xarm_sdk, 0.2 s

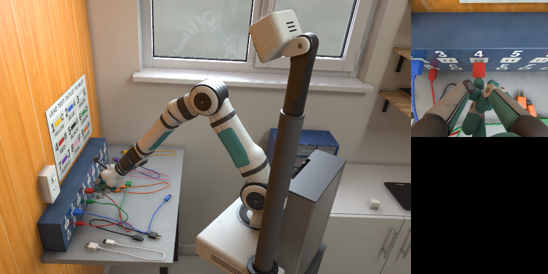R 675 219 94, 56 43 -70, -10 -81 -58, 22, tips 0 24 110, -23 9 81, 14 20 147, 4 -8 128, -23 -8 147. Base. Camera -285 824 944, 51 -71 -48, -80 -60 5
arm.set_servo_cartesian([674.6, 218.6, 93.9, -140.7, -24.6, -25.6])
arm.set_gripper_position(119)
arm.move_thumb(0.0, 23.6, 109.7)
arm.move_index(-22.6, 8.9, 80.9)
arm.move_middle(14.2, 20.1, 146.9)
arm.move_ring(4.1, -7.9, 128.1)
arm.move_little(-23.2, -7.9, 147.0)
base.move(0.0, 0.0, 0.0)

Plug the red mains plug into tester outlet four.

arm.set_servo_cartesian([674.9, 218.6, 93.8, -140.7, -24.6, -25.6])
arm.set_gripper_position(85)
arm.move_thumb(0.0, 28.2, 100.4)
arm.move_index(-19.5, 6.9, 93.6)
arm.move_middle(1.2, 2.1, 134.9)
arm.move_ring(8.9, -11.7, 121.6)
arm.move_little(-2.2, -0.9, 135.0)
